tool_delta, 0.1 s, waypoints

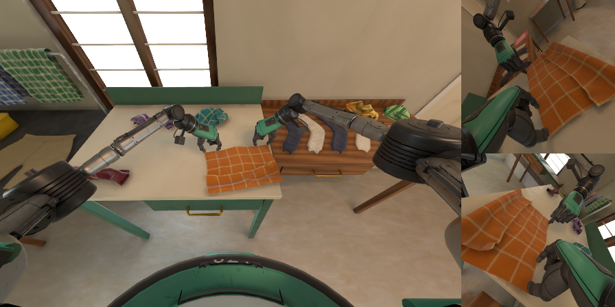R 142 505 477, -1 99 10, -99 1 -12, 27, tips 15 18 124, 15 76 125, 6 43 74, -10 41 66, -21 40 59. L -85 502 438, 0 100 5, -99 0 -16, 27, tips 15 -18 124, 15 -76 126, 6 -44 74, -10 -41 66, -21 -39 60. Base. Head 0 48. Camera 1392, 0 77 64, 100 0 0

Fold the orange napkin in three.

R501500504500500500499t500501500i500500500m500500500r500500500l500500500 L501498504500500500501t500500500i499500500m500500500r500500500l501500499 B500499500
